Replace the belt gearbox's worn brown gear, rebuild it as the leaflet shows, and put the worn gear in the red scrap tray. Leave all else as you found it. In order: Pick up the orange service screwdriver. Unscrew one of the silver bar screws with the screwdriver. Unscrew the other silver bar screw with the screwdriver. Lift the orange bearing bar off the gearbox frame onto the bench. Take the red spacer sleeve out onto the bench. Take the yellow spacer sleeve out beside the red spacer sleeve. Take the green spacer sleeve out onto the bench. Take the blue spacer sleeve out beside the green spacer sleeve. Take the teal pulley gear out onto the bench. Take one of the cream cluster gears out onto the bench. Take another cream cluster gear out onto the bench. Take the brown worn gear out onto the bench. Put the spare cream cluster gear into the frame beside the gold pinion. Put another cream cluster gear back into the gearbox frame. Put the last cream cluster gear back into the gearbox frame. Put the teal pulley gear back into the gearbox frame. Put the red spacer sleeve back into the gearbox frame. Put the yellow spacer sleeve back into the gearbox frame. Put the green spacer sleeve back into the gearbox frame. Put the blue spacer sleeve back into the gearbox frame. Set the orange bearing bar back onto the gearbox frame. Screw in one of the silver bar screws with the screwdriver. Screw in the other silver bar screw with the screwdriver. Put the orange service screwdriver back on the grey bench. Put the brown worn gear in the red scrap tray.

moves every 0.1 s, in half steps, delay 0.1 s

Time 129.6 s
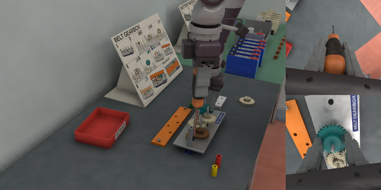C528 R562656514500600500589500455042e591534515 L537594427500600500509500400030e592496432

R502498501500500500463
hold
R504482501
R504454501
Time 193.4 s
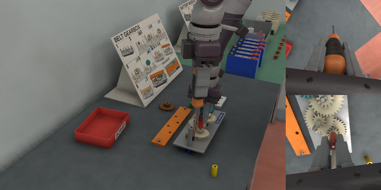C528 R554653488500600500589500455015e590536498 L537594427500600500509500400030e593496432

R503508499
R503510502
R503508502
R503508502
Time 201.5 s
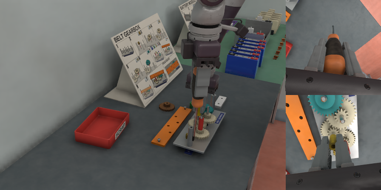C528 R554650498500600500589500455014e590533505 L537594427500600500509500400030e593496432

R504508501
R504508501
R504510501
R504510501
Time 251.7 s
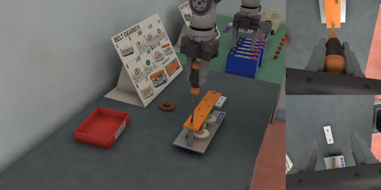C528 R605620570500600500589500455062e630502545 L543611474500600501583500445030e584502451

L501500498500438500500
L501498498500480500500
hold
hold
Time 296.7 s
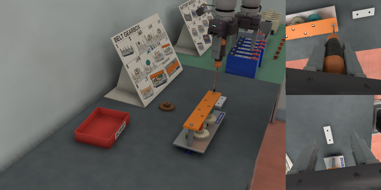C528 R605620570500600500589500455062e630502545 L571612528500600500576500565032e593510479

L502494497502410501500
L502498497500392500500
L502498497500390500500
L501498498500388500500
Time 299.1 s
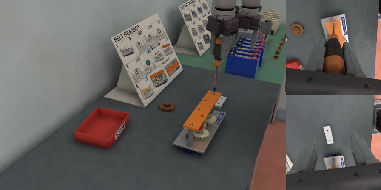C528 R605620570500600500589500455062e630502545 L571611528500600500566500425032e594510479

hold
hold
L500500500500498500500
L500502500
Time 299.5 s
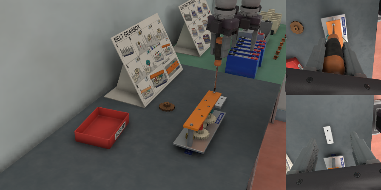C528 R605620570500600500589500455062e630502545 L571611528500600500567500426032e594510479

L500506500
L501508498502508501500
L501506498502548501500
L501504498503590499500
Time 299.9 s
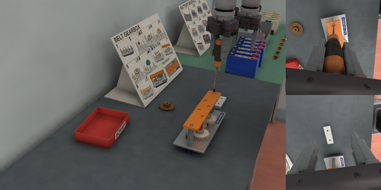C528 R605620570500600500589500455062e630502545 L571612528500600499562500421032e593511480

L501504498503608499500
L500504500501612498500
L500504500500612500500
L501504498502614501500
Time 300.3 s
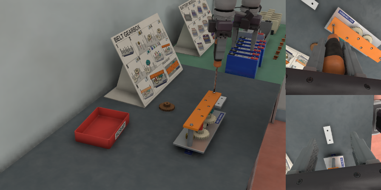C528 R605620570500600500589500455062e630502545 L571612529501600499485499401032e593511480

L501504498502614501500
L501504498502612501500
L500504500503614499500
L498504499503614499500
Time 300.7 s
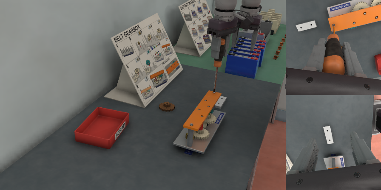C528 R605620570500600500589500455062e630502545 L571612528500600500415500447032e593511480

L500504500502614501500
L501504498502614501500
L501504498502612501500
L501504498502612501500
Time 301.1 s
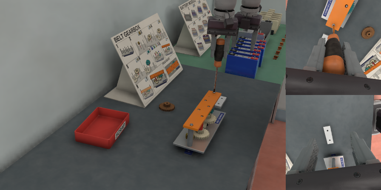C528 R605620570500600500589500455062e630502545 L571612529501600499405501531032e593511480

L501504498502614501500
L498504499502614501500
L498504499503614499500
L499504497504612501500
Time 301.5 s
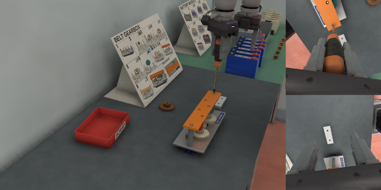C528 R605620570500600500589500455062e630502545 L571612528501600499462501593032e593511480

L501504498503612502500
L500504500503614502500
L500504500502614501500
L500504500503604499500
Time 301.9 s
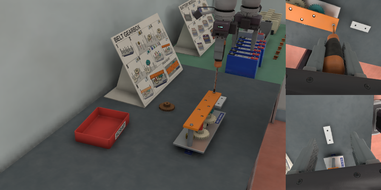C528 R605620570500600500589500455062e630502545 L571612528500600499546501589032e593511480

L500496500503566499500
L501490498503514499500
L501488498502456501500
L501492498502410501500
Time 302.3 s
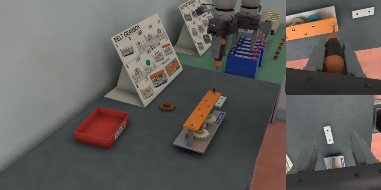C528 R605620570500600500589500455062e630502545 L571611529500600500571500570032e593510480

L502496497502392501500
L502498497500390500500
L501500498498390499500
L499500497500390500500
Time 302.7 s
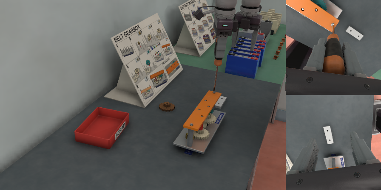C528 R605620570500600500589500455062e630502545 L571611529500600500497500600032e594510479

L501498496500390500500
L502496497500388500500
L501498498500388500500
L501498498500388500500
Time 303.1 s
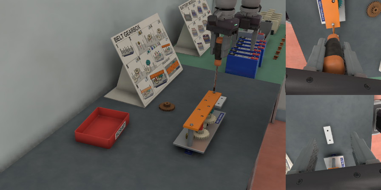C528 R605620570500600500589500455062e630502545 L571611529500600500422500563032e594510479

L501498498500388500500
L501498496500388500500
L501498496500388500500
L501498498500390500500
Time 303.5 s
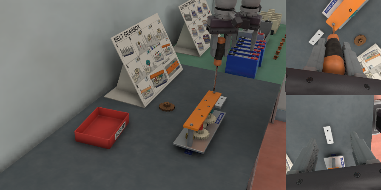C528 R605620570500600500589500455062e630502545 L571611529500600500402500481032e594510479

L501498498500390500500
L501498496500390500500
L501498496500388500500
L502498497500388500500
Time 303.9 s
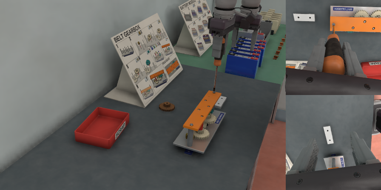C528 R605620570500600500589500455062e630502545 L571611529500600500451500413032e594510479

L501498498502388501500
L501498498502388501500
L501498496500388500500
L501498496500396500500
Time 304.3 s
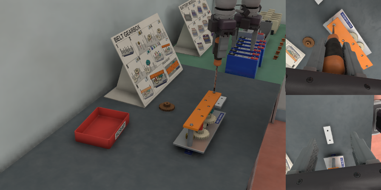C528 R605620570500600500589500455062e630502545 L571611529500600500534500406032e594510479

L502500497502436501500
hold
L501498498500498500500
hold
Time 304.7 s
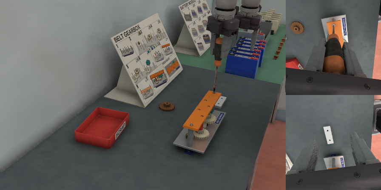C528 R605620570500600500589500455062e630502545 L571611529500600500567500426032e594510479

hold
L499498494
L500500493500498500500
L502504494
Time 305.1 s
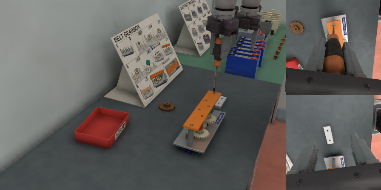C528 R605620570500600500589500455062e630502545 L571611528500600500568500426032e594510479

L501508496500508500500
L502506497502548501500
L502502497500590500500
L499502497500610500500
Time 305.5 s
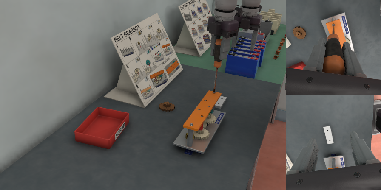C528 R605620570500600500589500455062e630502545 L571612528500600500548500412032e593510479

L499502497501614498500
L499502497500614500500
L502502497500612500500
L502502497500612500500
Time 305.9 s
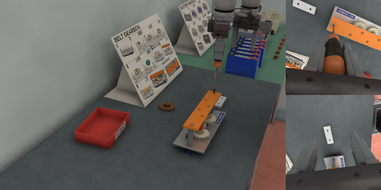C528 R605620570500600500589500455062e630502545 L571612528501600500464501407032e593510479

L502504497500612500500
L502504497500612500500
L502504497502612501500
L501504496502614501500
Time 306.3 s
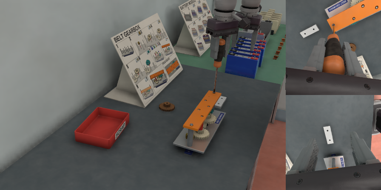C528 R605620570500600500589500455062e630502545 L571612528500600500406501466032e593511480

L499504497500614500500
L501504498499612502500
L502504497501612503500
L501504496502614501500
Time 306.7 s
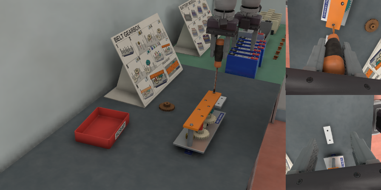C528 R605620570500600500589500455062e630502545 L571612528501600500413500550032e593511480

L499504497502614501500
L499504497502616501500
L499504497502616501500
L501504498502616501500
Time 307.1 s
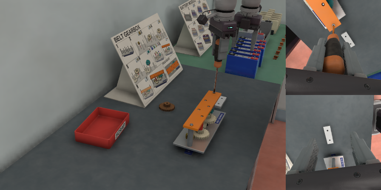C528 R605620570500600500589500455062e630502545 L571612528501600500481500598032e593511480

L501504498501618503500
L501504498502620501500
L499504497502612501500
L499504497502572501500
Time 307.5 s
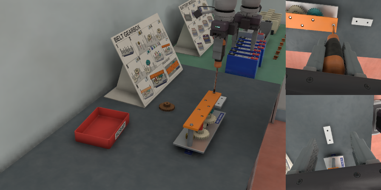C528 R605620570500600500589500455062e630502545 L571612528500600500560500580033e593511480

L502504497500530500500
hold
L502504497500508500500
R501498498500500500503 L502502497
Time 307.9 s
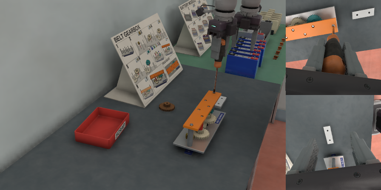C528 R605620570500600500589500455062e630502545 L571613528500600500574500567033e593511479

L502494497
R501498498500500500495 L501486496
L502478497
L501470496500500500500
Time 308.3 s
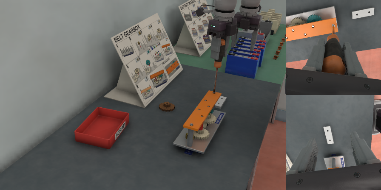C528 R605620570500600500589500455060e630503545 L571613528500600500575499566033e593510479

L497470493503470499500
L492478487505434496500
L490504483507416493500
L486508488507414493500
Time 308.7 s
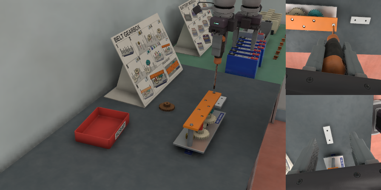C528 R605620570499600500589500455060e630502545 L570609527502600504549496587033e593508476

L486506488508416491500
L489504488510416490500
L492504487511416488500
L489502488512416486500
